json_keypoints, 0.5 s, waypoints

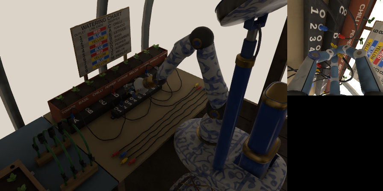R 558 84 144, 77 11 -63, 63 -27 72, 2, tips 0 -2 144, 12 6 146, -10 4 146. Base. Camera -322 887 1037, 55 -57 -62, -73 -68 -1
{"arm": {"points": [466.0, 70.5, 219.9, 551.4, 87.0, 136.6, 565.1, 81.1, 152.2], "thumb": [0.0, -2.3, 143.9], "index": [11.7, 5.6, 145.6], "middle": [-10.3, 4.0, 146.0]}, "base": [0.0, 0.0, 0.000]}

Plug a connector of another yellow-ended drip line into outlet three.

{"arm": {"points": [488.0, 67.3, 153.6, 575.9, 76.8, 71.7, 589.9, 77.9, 90.1], "thumb": [0.0, 8.6, 136.9], "index": [-7.3, -4.3, 132.6], "middle": [10.7, -5.9, 132.0]}, "base": [-0.1, 0.0, 0.000]}
